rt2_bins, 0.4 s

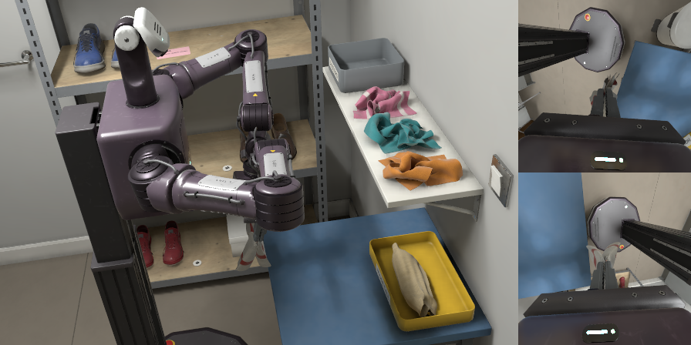R 287 -81 146, -24 12 -96, -97 -9 23, 2. L 276 22 147, -22 -15 -96, 97 10 -24, 4. Base. Camera 240 -1318 1207, 4 82 -57, 99 -12 -9

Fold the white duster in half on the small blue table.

0 111 128 118 127 136 111 255 118 130 118 127 136 110 242 128 128 128
